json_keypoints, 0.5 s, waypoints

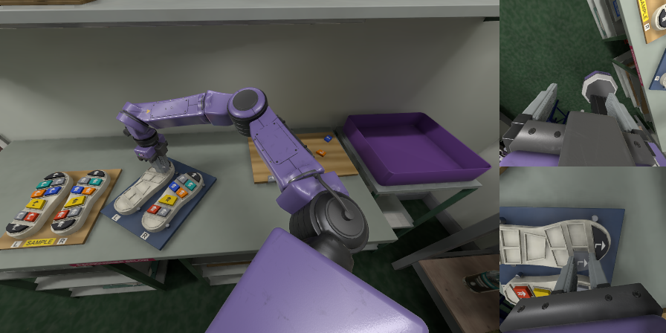R 624 -240 909, 0 0 -100, 35 -94 0, 24. L 484 332 1131, 0 0 -100, 0 -100 0, 94. Base. Head -54 48. Camera 96 -63 1416, 39 -54 -75, -81 -59 0
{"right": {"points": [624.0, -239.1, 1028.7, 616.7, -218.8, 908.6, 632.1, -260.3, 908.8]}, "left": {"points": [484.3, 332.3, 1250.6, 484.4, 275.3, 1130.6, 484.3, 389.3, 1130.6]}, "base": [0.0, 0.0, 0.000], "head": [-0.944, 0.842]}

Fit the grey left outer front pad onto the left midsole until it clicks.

{"right": {"points": [624.8, -239.3, 1004.1, 621.8, -230.4, 884.1, 628.7, -249.2, 884.2]}, "left": {"points": [484.2, 332.4, 1250.6, 484.3, 275.3, 1130.6, 484.3, 389.3, 1130.6]}}
